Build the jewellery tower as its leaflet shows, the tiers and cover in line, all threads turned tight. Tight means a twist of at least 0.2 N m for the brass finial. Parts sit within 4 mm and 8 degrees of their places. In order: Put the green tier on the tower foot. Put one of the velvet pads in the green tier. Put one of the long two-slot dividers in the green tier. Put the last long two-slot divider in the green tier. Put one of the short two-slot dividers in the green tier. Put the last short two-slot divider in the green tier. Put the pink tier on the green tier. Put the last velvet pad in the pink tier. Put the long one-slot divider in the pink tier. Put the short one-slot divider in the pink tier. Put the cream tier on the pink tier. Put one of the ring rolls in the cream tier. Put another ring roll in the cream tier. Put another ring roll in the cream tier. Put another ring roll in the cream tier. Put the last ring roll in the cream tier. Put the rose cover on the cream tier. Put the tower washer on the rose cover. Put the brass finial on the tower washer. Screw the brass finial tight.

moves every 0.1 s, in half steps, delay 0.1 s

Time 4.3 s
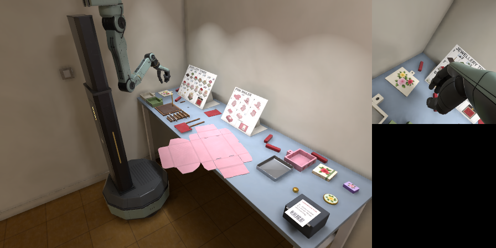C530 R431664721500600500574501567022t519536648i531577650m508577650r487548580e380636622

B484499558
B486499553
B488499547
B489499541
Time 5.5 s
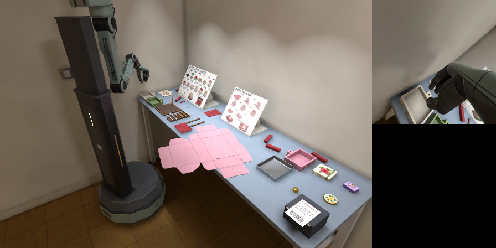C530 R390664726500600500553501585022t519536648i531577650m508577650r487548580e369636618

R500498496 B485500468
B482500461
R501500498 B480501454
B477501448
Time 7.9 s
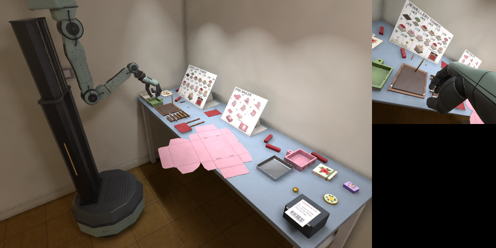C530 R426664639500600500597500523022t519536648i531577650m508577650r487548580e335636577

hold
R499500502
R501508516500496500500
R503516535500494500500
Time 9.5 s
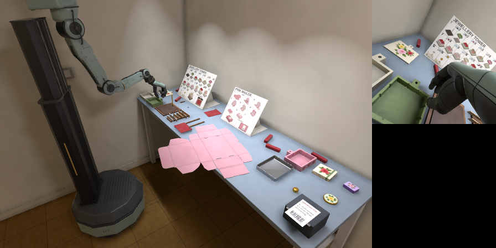C530 R430689691500600499584500554022t519536648i531577650m508577650r487548580e355630603

R500516504
R500504500
hold
hold
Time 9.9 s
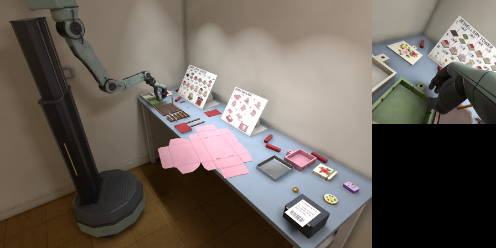C530 R431693694500600500583500556022t519536648i531577650m508577650r487548580e356629605

hold
R501516498
R501534498
R500538500
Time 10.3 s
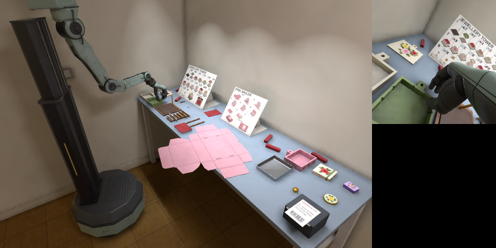C530 R431697694500600500583500556022t519536648i531577650m508577650r487548580e356629605

R500532500500500500500
R498518499
hold
hold
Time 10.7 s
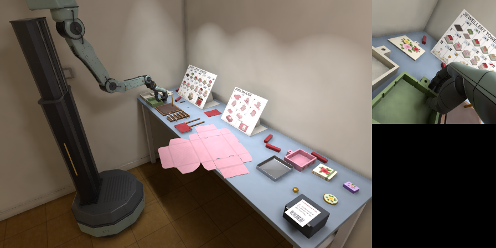C530 R431701694500600500583500556022t519536648i531577650m508577650r487548580e357629606

Rt500501500i500498500m500498500
Rt500504500i500495500m500495500
Ri500495500
Rt500504500i500495500m500495500
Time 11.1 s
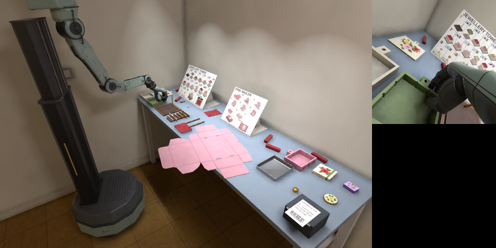C530 R431701694500600500583500556017t519538648i531573650m508574650r487548580e357629606

R500500500t500503500i500495500m500495500
Rt500503500i500495500m500495500
Rt500503500i500494500m500495500
Rt500504500i500494500m500495500
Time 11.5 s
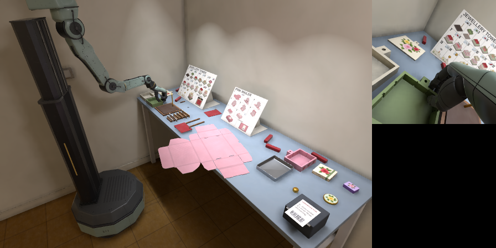C530 R431701694500600500583500556007t520542648i531568650m508568650r487548580e357629606

Ri499499500m500495500
Rt500504499i499497499m500498499
Rt501514495i498493496m500495496r500500497
Rt502522491i498488495m499491494r500500496
Rt503523491i497488495m499490494
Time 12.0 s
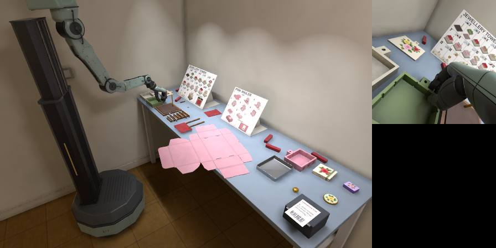C530 R431701694500600500583500556002t520544648i531565650m508565650r487548578e357629606

Rm499489495r500500496
R500498500i497488495
R500490500r500500497
R500480500r500501497
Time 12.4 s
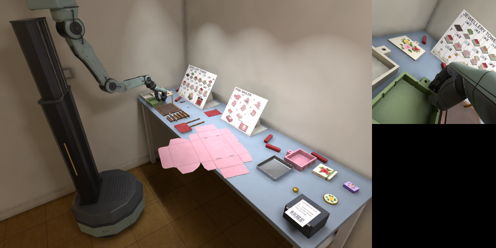C530 R431701694500600500583500556001t520544648i530565650m508565649r487548574e357629606

R500468500
R500460500m499490495r500501497
R500462500
R500472500r500501497
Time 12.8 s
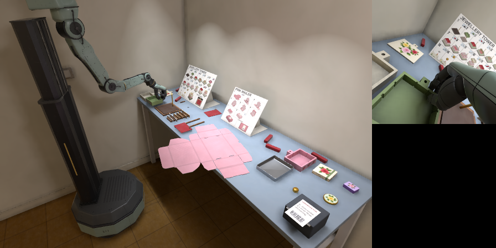C530 R430694694501600500583499556001t520544648i531565650m508565649r487550570e356629605

R500486500
hold
Rr499502499
hold
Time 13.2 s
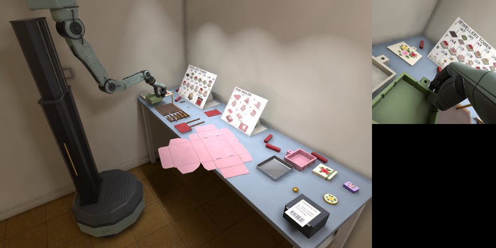C530 R430692694500600500583500556001t520544648i531565650m508565649r486551567e356629605

hold
R507484494
R514468485499500502500
R524450472
R533436463501502503500
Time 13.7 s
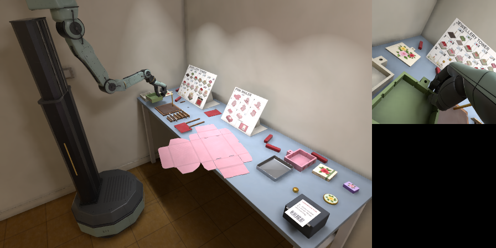C530 R432688693500600500583500556001t520544648i531565650m508565649r486552567e356629604

R538426456
R543424452
R546430449499502502500
R551438444498502504500
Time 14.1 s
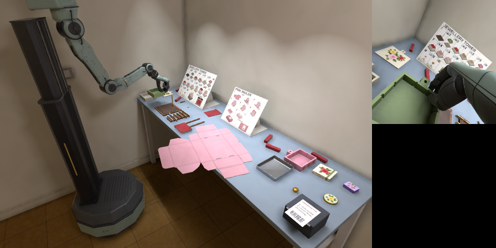C530 R440673683499600501583500555001t520544648i531565650m508565649r486552567e359630601

R558456434
R562474430501502503500
R561488432
R555498440
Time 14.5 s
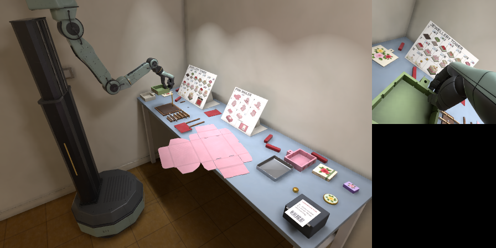C530 R454663668497600501584501554001t520544648i531565650m508565649r486552567e366628598

R534512461
R515518483
R504514495
hold
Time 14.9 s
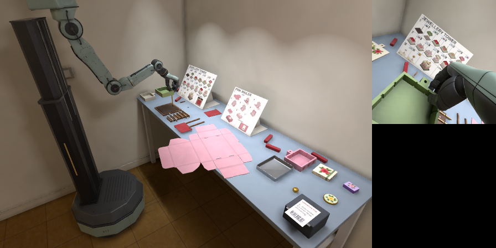C530 R460665660497600501584502554001t520544648i531565650m508565649r486552567e368628596

hold
hold
hold
hold
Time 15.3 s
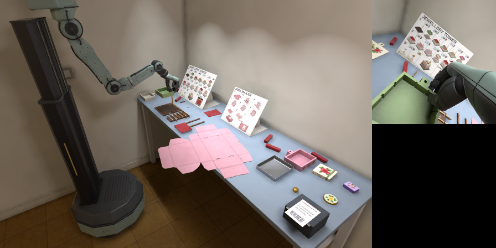C530 R461666660497600501584502554001t520544648i531565650m508565649r486552567e368628596

hold
R498502499499500502500
R499508497
R501510498501500503500
R500510500
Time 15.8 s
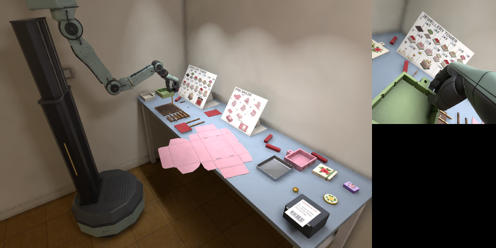C530 R460667660497600501584503554001t520544648i531565650m508565649r486552567e368628596

hold
hold
R498500499
hold
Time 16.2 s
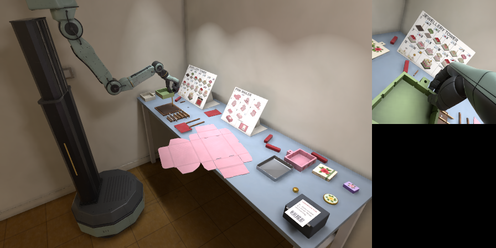C530 R460668660496600501584503554001t520544648i531565650m508565649r486552567e368628596

hold
hold
R501506498t502523491i498489496
R503512499
R500510500
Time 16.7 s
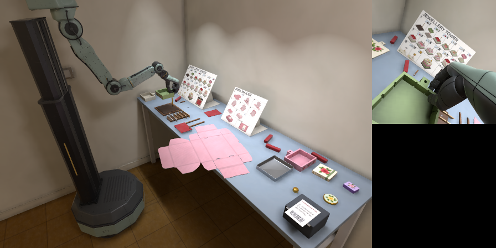C530 R461669660496600501584503554001t520544648i532565650m508565649r486552567e367628596

R499504502
hold
R498500499
hold
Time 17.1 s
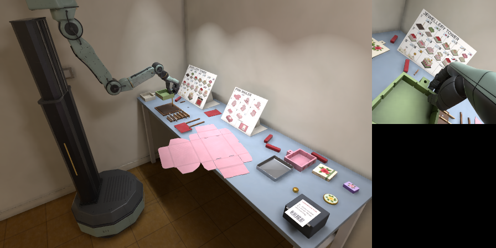C530 R460670660496600501584503554001t520544648i532564650m508565649r486552567e367628596

R499502497
R501504498
R500504500
hold
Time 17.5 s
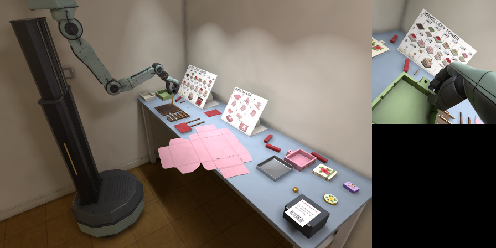C530 R460670660496600501584503554001t520544648i532564650m508565649r486552567e367628596

hold
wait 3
R500496500
R500490500
hold
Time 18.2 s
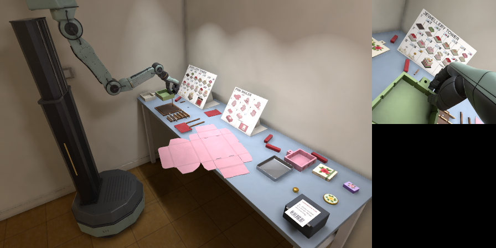C530 R460670660496600501584503554001t520544648i532564650m508565649r486552567e367628596

hold
R500498500
hold
hold
R502500501499502502500
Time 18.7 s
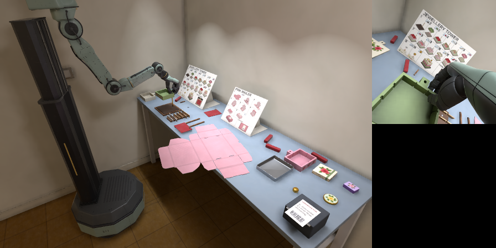C530 R460669660496600501584503554001t520544648i532564650m508565649r486552567e367628596

R502502501498504504500
R500502500498504504500
R499500502
hold
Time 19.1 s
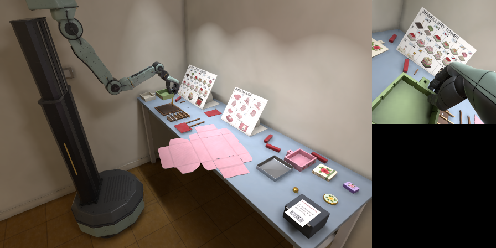C530 R461670660494600500585505552001t520544648i532564650m508565649r486552567e368628597

R498500499
hold
R501500498t503523491
R503502499
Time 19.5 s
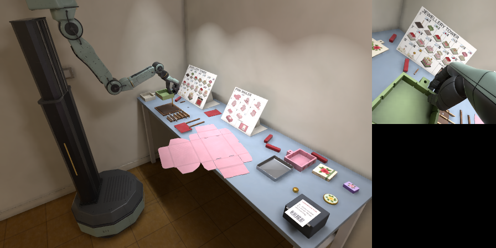C530 R460670660494600500585505552001t520544648i532564650m508565649r486552567e368628597

hold
R500502500
hold
hold
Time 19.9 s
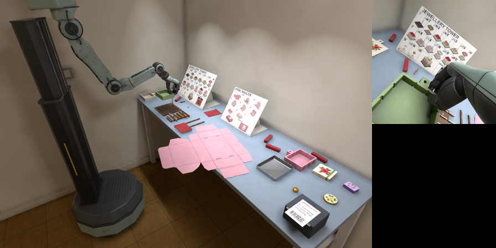C530 R461671660494600500585505552001t520544648i532564650m508565649r486552567e368628597

hold
R500500500
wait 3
R499512502498500499500
R499528502
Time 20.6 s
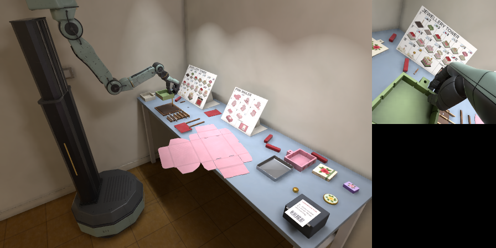C530 R461672660495600500585505552001t520544648i532564650m508565649r486552567e368628597

R500540500498500499500
R500546500
R498548499
R498548499
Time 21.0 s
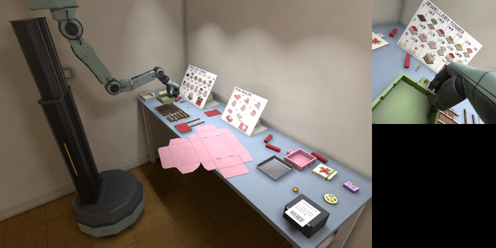C530 R461682660495600499585505552001t520544648i532564650m508565649r486552567e367628596

R500548500
R500548500
R500546500
R498542499
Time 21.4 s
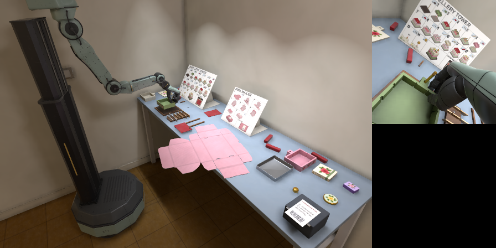C530 R461693660495600499585505552001t520544648i532564650m508565649r486552567e367628596

R498530499502500501500
R501518498504500502500
R501508498
Rt504524491
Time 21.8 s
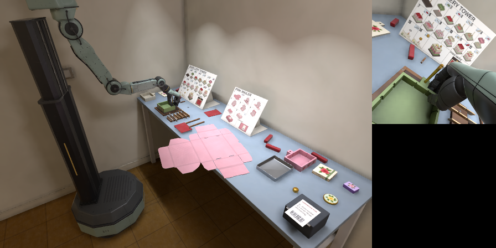C530 R461698660494600500585505552001t520544648i532564650m508565649r486552567e367628596

hold
R500500500
Rt503518494i497492497m499493497
Rt501506498i499497499m500498499
Rt500499500i501500500m500501500
Ri501501500
Rm500501500
Rt500500499i499501500m500501500
Rt500498500i500503500m500503500
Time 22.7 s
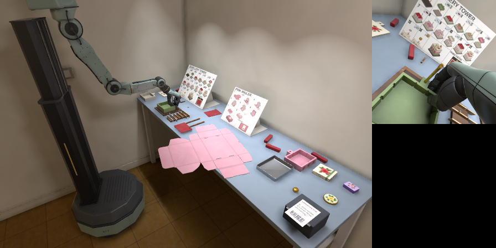C530 R461698660494600500585505552005t520542648i532566650m509567650r486552567e367628596

Rt500495500i500508500m500507500r500498503
R500500500501500498500t500495500i499507499m500506500r500499506
Rt500498500i499504500r500499506
R500498500t500501500r501499507
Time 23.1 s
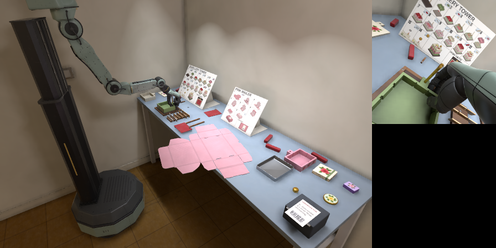C530 R461698660495600500585504552017t520537648i531573650m509573650r486551572e367628596

R500484500r501499506
R500472500r500498505
R500470500r500499503
R500474500
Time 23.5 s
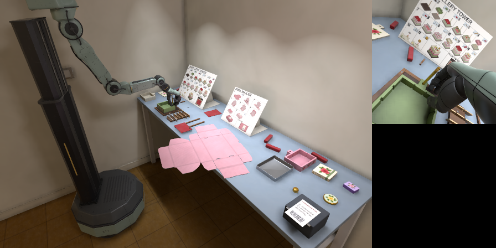C530 R461693660495600501585504552015t520539648i531573650m509573650r486549579e367629596

R500484500
hold
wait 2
R500498500t499495502i499508502m499496497
Rt499479504i498525504m498484483
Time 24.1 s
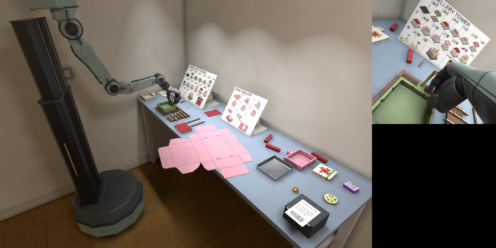C530 R461691660495600500585504552016t520539648i531573650m509573650r487549579e366629596

Rt499462502i493540501m498479462
Rt501459498i490540496m500486452
Rt501468495i492527494m501497462
Ri495513496m501500480
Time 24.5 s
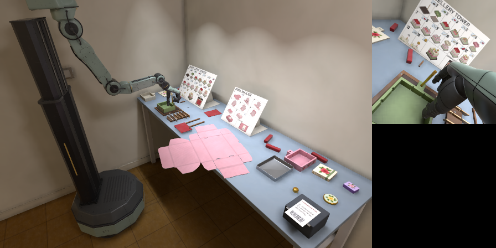C530 R461691660495600500585504552067t519498650i523617651m507552603r487549579e366629596

Rm501500492
hold
Rm500500498
hold
